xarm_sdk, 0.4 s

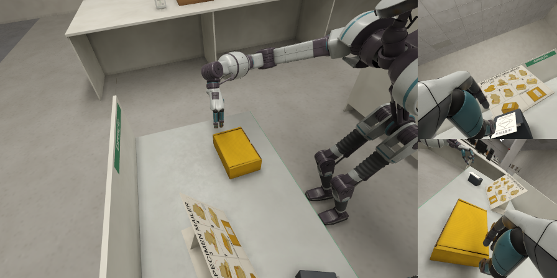R 787 -124 145, 1 7 -100, 17 98 7, 29, tips 21 33 153, 30 82 154, 5 83 154. L 497 673 153, 72 -18 -68, -69 -3 -72, 16, tips 21 -32 153, 23 -83 154, 9 -54 93. Base. Camera 913 740 904, -5 -70 -71, -98 15 -8
right.set_servo_cartesian([786.6, -124.1, 144.9, 176.1, 0.0, 170.5])
right.set_gripper_position(207)
right.move_thumb(21.3, 33.3, 153.1)
right.move_index(30.2, 82.5, 154.4)
right.move_middle(5.4, 82.8, 154.4)
left.set_servo_cartesian([496.9, 672.9, 152.6, -133.0, -8.1, -96.4])
left.set_gripper_position(112)
left.move_thumb(21.4, -32.5, 153.0)
left.move_index(22.9, -82.6, 154.4)
left.move_middle(8.7, -54.3, 93.2)
base.move(0.0, 0.0, 0.0)

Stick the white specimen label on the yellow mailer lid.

right.set_servo_cartesian([786.5, -123.8, 145.0, 176.1, 0.0, 170.5])
right.move_thumb(21.5, 33.9, 153.2)
right.move_middle(5.5, 82.2, 154.4)
left.set_servo_cartesian([507.5, 668.3, 106.2, -133.1, -8.2, -96.5])
left.set_gripper_position(113)
left.move_thumb(21.4, -32.2, 153.0)
left.move_index(22.8, -82.9, 154.4)
left.move_middle(8.6, -54.3, 93.2)
base.move(-0.1, 0.1, 0.0)
